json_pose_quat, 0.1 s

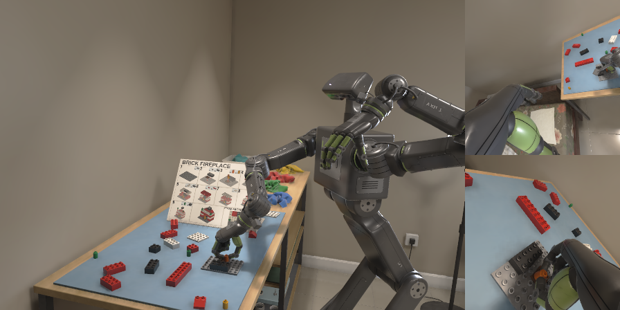R 520 97 830, 2 -4 -100, 99 -17 3, 4, tips 18 33 106, 19 59 108, 6 45 63, -10 43 56, -22 41 51. L 276 403 1228, 0 0 -100, -100 0 0, 96, tips 15 12 123, 21 -106 124, 4 -106 125, -13 -107 122, -28 -104 102. Base. Camera 781 1256 1410, -23 -96 -18, -97 23 3
{"right": {"position": [0.520, 0.097, 0.830], "rotation": [0.022, 0.764, 0.645, -0.005], "gripper": 0.004, "thumb": [0.018, 0.033, 0.106], "index": [0.019, 0.059, 0.108], "middle": [0.006, 0.045, 0.063], "ring": [-0.010, 0.043, 0.056], "little": [-0.022, 0.041, 0.051]}, "left": {"position": [0.276, 0.403, 1.228], "rotation": [0.001, 0.707, -0.707, 0.000], "gripper": 0.096, "thumb": [0.015, 0.012, 0.123], "index": [0.021, -0.106, 0.124], "middle": [0.004, -0.106, 0.125], "ring": [-0.013, -0.107, 0.122], "little": [-0.028, -0.104, 0.102]}, "base": [0.000, 0.000, 0.000]}

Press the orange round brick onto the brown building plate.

{"right": {"position": [0.521, 0.097, 0.830], "gripper": 0.000, "thumb": [0.018, 0.041, 0.103], "index": [0.020, 0.048, 0.102], "middle": [0.006, 0.044, 0.063], "ring": [-0.011, 0.042, 0.056], "little": [-0.021, 0.041, 0.051]}, "left": {"rotation": [0.000, 0.707, -0.707, 0.000]}}
